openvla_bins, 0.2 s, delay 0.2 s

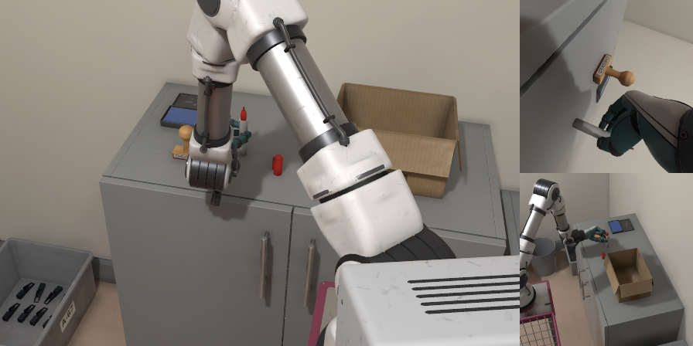R -41 -87 1302, 64 -21 74, -73 -44 52, 13, tips 16 31 124, 24 59 125, 6 59 125, -10 43 55. Camera 1585, 3 -79 -61

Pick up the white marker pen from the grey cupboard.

128 128 128 128 128 128 80 128 121 128 128 136 128 128 135 128 128 128 130
